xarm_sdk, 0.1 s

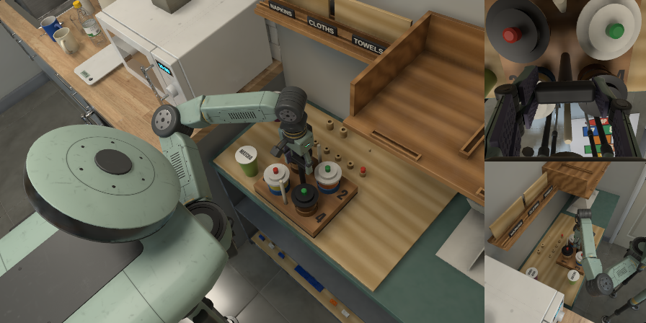R 578 25 185, 0 0 -100, -5 -100 0, 59. Base. Camera 153 -484 1128, 27 55 -79, 72 -66 -21
arm.set_servo_cartesian([577.7, 25.3, 185.4, -179.9, 0.1, -2.6])
arm.set_gripper_position(421)
base.move(0.0, 0.0, 0.0)

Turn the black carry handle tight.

arm.set_servo_cartesian([577.4, 25.0, 185.5, -180.0, -0.2, -8.4])
arm.set_gripper_position(353)
